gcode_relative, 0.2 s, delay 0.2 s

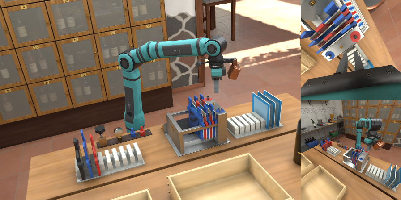R 436 449 1140, 0 -1 -100, -98 20 -1, 20. Base. Camera 1771 102 1829, -89 1 -46, 7 99 -12

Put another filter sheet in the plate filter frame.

G91 G1 X1.3 Y42.0 Z-1.7 A0.0 B-0.1 C19.5 S19.5
